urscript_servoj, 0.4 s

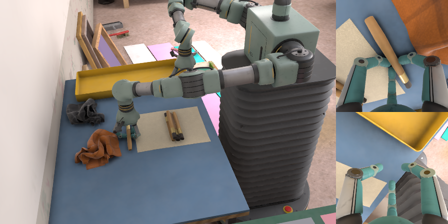R joints 103 39 -111 132 -117 89 65, 366 -160 76, 0 0 -100, -100 0 0, 48, tips 0 -32 147, 28 16 146, -28 16 147. L joints 88 1 -114 37 -97 88 10, 650 73 -1, 0 0 -100, 100 5 0, 18, tips 0 24 133, 9 -6 133, -14 -8 132. Torso joints 310. Base. Camera 619 1151 961, -10 -78 -62, -98 16 -5
servoj([1.7935, 0.6861, -1.9298, 2.3056, -2.0484, 1.5451, 1.1402]) # right
rq_move(168) # right
set_thumb([0.000, -0.032, 0.147]) # right
set_index([0.028, 0.016, 0.146]) # right
set_middle([-0.028, 0.016, 0.147]) # right
servoj([1.5289, 0.0261, -1.9874, 0.6459, -1.7011, 1.5274, 0.1829]) # left
rq_move(223) # left
set_thumb([0.000, 0.024, 0.133]) # left
set_index([0.009, -0.006, 0.133]) # left
set_middle([-0.014, -0.008, 0.132]) # left
set_torso([0.310])
set_base([0.000, 0.000, 0.0000])

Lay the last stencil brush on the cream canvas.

servoj([1.5252, 0.0236, -1.9875, 0.6418, -1.7005, 1.5265, 0.1819]) # left
rq_move(255) # left
set_thumb([0.000, 0.018, 0.131]) # left
set_index([0.006, -0.003, 0.130]) # left
set_middle([-0.009, -0.005, 0.130]) # left
set_base([0.000, 0.000, -0.0002])
